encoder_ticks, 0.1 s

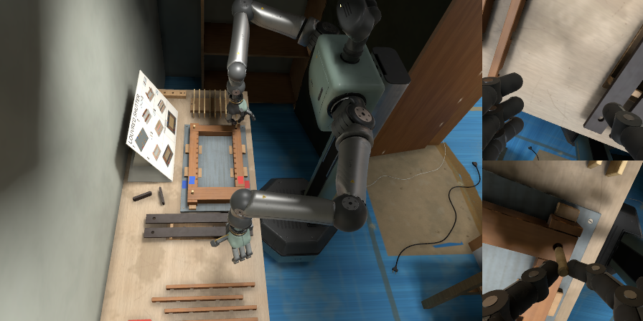R joints 100 25 -116 116 -71 4 -26, 407 -122 96, -10 -7 -99, -90 -41 12, 4, tips 0 -11 145, 23 78 145, 0 10 146, -23 78 145. L joints 107 76 -116 97 -80 3 -138, 454 505 135, 0 -1 -100, 36 -93 1, 72, tips 0 46 145, 23 -44 147, 0 -44 146, -23 -44 147. Torso joints 768. Base. Camera 565 969 1289, -11 -58 -81, -99 7 9
3180,2335,733,3368,1238,2094,1753,4,0,-11,145,23,78,145,0,10,146,-23,78,145,3263,2916,730,3155,1138,2082,475,72,0,46,145,23,-44,147,0,-44,146,-23,-44,147,768,0,0,2048

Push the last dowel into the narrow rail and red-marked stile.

3181,2337,732,3367,1239,2094,1750,0,0,1,139,23,78,145,0,-8,138,-23,77,145,3263,2916,730,3155,1138,2082,475,72,0,47,145,23,-45,147,0,-44,147,-23,-45,147,768,0,0,2048
